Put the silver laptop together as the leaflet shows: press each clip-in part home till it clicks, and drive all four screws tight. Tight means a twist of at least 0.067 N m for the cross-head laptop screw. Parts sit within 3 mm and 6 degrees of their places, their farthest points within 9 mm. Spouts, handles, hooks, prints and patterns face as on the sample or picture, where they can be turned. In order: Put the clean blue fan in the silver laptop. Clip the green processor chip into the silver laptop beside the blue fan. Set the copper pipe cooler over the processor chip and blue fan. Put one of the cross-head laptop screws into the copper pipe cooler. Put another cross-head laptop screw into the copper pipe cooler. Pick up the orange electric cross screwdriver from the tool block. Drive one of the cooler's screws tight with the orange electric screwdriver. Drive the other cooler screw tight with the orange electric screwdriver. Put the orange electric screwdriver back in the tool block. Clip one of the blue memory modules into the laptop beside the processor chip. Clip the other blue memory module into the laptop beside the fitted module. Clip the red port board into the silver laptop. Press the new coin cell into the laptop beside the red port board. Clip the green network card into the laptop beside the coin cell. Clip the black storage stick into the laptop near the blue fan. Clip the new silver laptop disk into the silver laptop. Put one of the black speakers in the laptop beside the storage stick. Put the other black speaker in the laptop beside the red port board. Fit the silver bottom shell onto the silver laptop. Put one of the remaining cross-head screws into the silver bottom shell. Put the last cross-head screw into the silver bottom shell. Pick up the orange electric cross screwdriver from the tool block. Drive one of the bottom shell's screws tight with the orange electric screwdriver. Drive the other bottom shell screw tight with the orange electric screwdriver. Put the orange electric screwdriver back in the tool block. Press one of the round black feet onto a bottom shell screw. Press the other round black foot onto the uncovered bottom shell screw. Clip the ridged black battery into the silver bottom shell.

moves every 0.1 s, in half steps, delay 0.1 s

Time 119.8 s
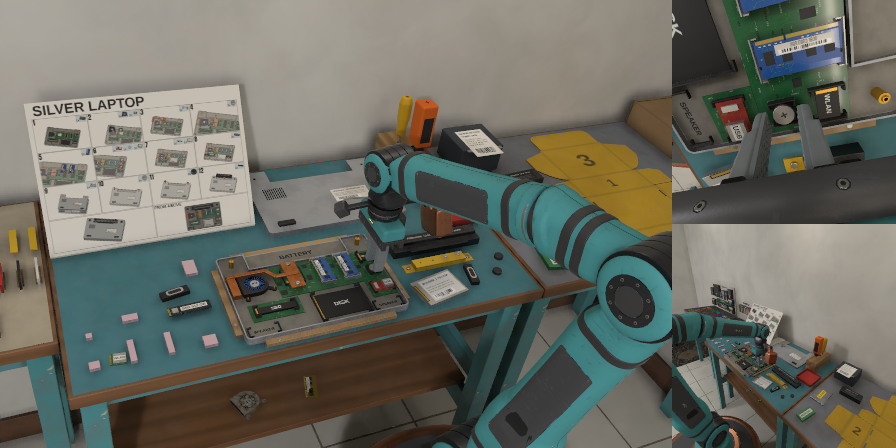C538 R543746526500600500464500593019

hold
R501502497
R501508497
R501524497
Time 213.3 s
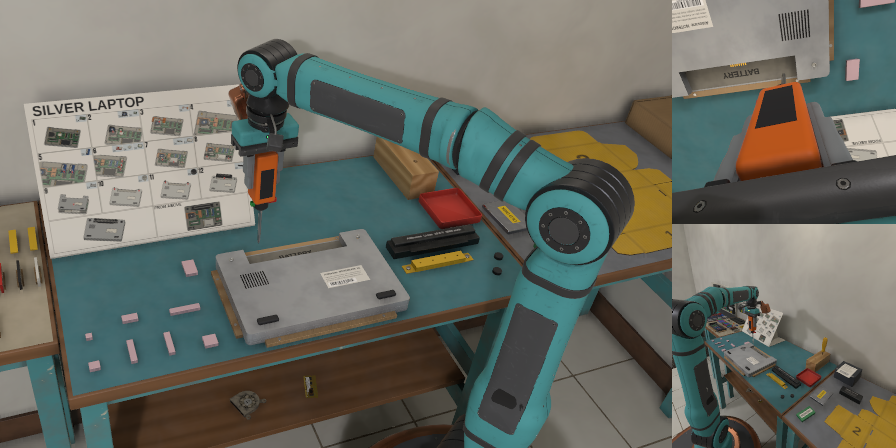C538 R489701529499600501410499456042

R632492551
R632496551
R631500549
R631508549
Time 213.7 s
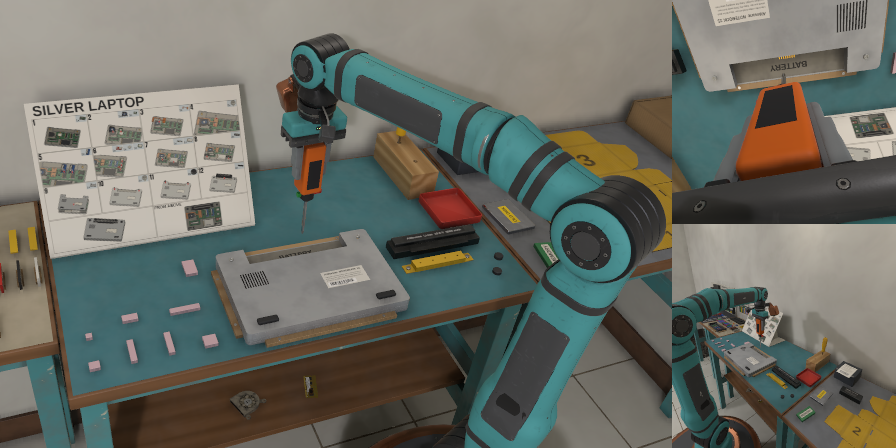C538 R508700537499600501410499456042

R629518548
R621528544
R585524531
R546512517
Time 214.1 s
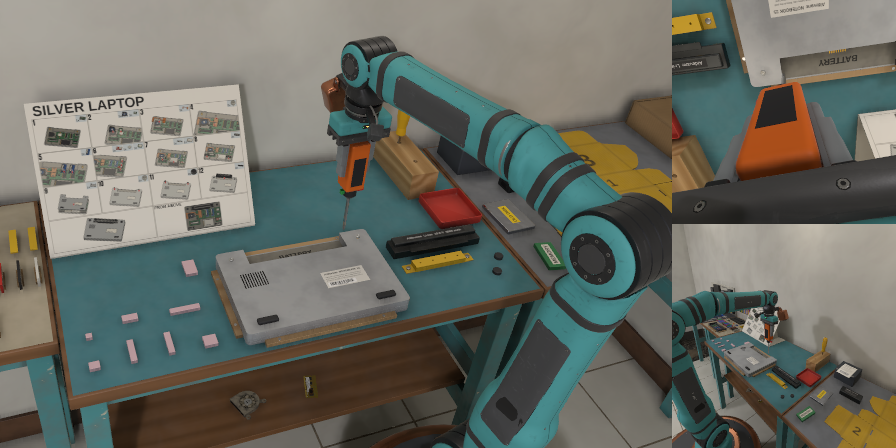C538 R532704546499600500410499456042

hold
hold
hold
hold
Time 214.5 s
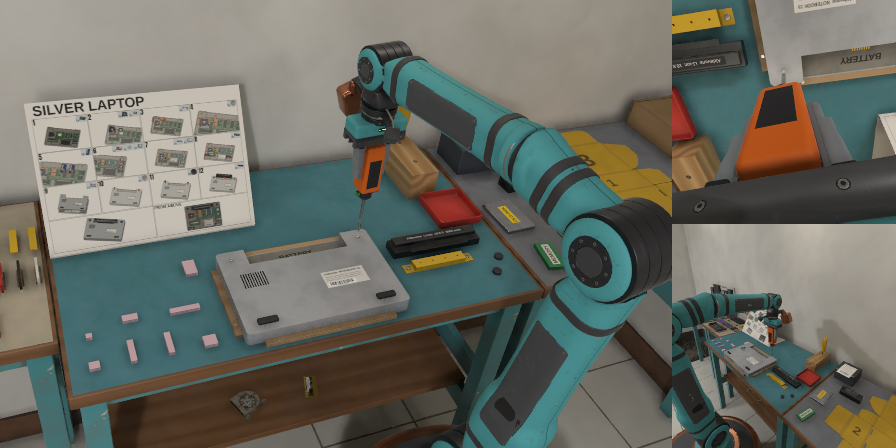C538 R535705547499600501410500456042

hold
hold
R500496496
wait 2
R501506497
R501514497
R501520497
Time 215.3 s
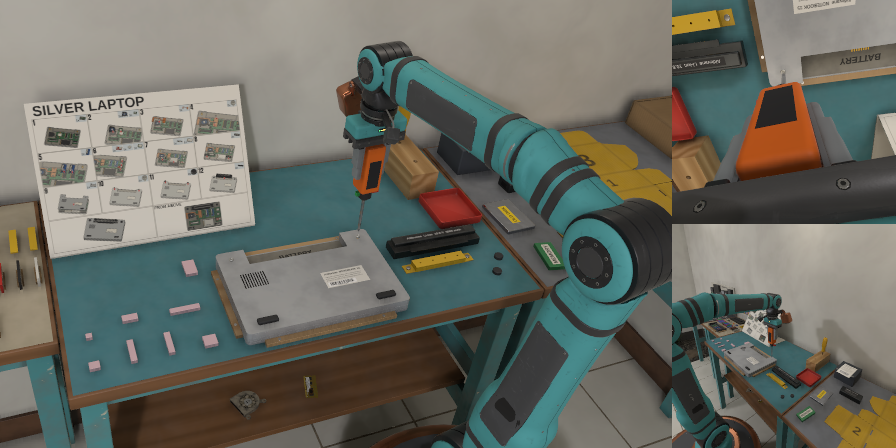C538 R535706547499600501410500456042

R502518499
R500514500
R500512500
R499512498
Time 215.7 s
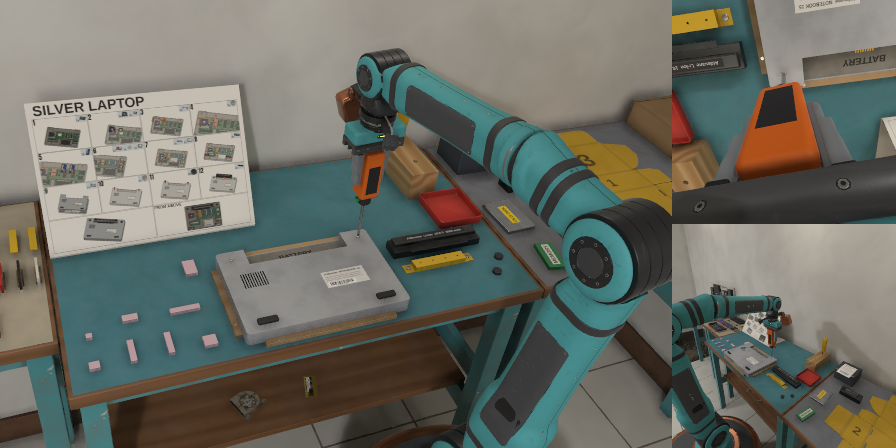C538 R535708547500600501410500456042

hold
hold
hold
hold
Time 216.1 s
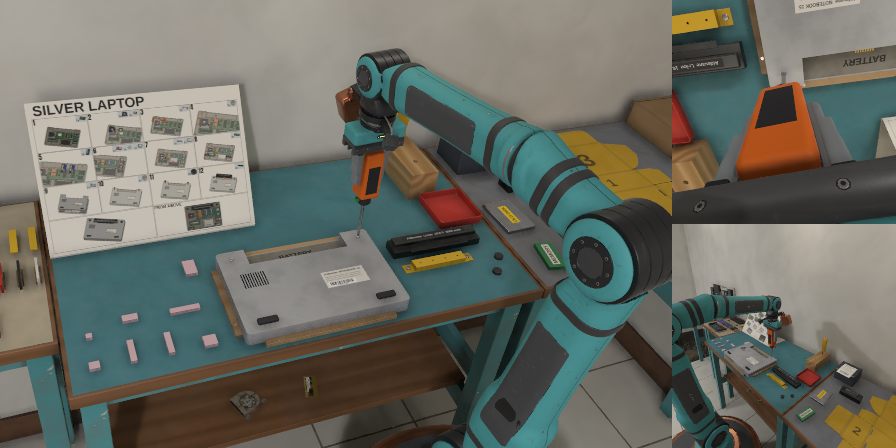C538 R535708547500600501410500456042

hold
hold
hold
hold
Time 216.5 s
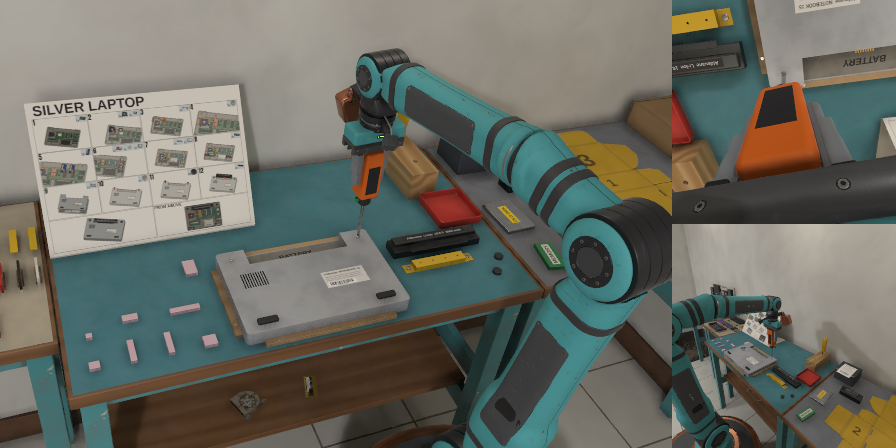C538 R535708547500600501410500456042

hold
hold
hold
hold
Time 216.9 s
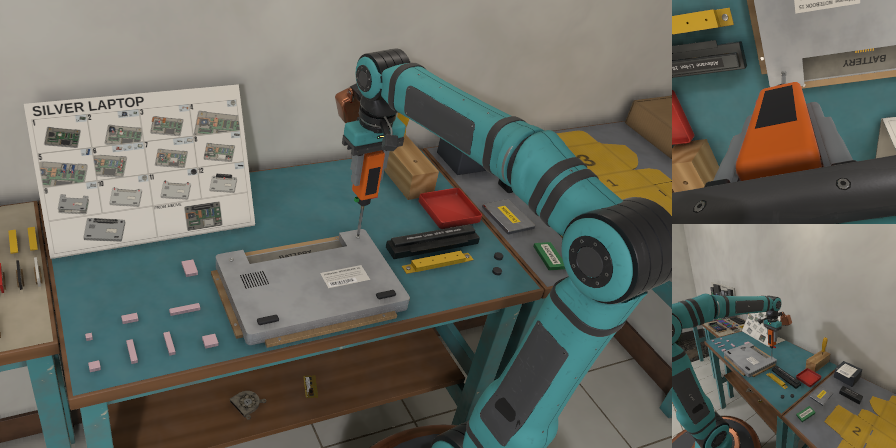C538 R535709547500600501410500456042

hold
hold
hold
hold
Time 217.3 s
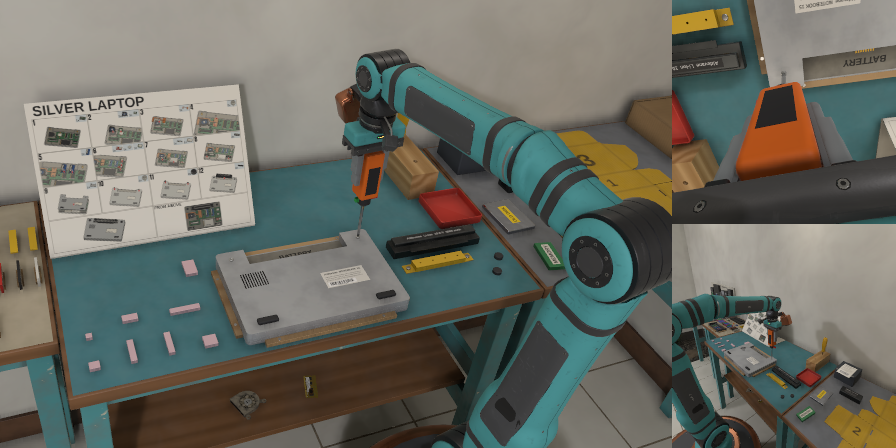C538 R535709547500600501410500456042

hold
hold
hold
hold
